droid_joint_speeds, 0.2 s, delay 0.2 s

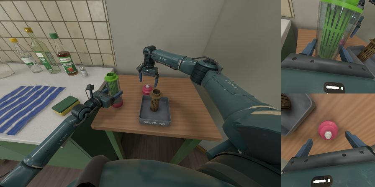R joints 86 33 -83 56 -96 91 -102, 605 -288 86, 0 -1 -100, 82 57 0, 108. L joints 38 21 -51 94 -131 20 -6, 569 -55 110, 61 -78 -12, -79 -61 1, 72. Torso joints 493. Base. Head -22 41. Camera 108 -31 467, 70 -28 -66, -37 -93 0

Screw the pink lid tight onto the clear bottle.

[-0.17, -0.04, -0.04, -0.07, -0.06, -0.19, -0.02, 0.12, 0.00, 0.00, 0.00, 0.00, 0.00, 0.00, 0.00, 0.40, 0.000, 0.000, 0.000, 0.00, 0.00, 0.00]
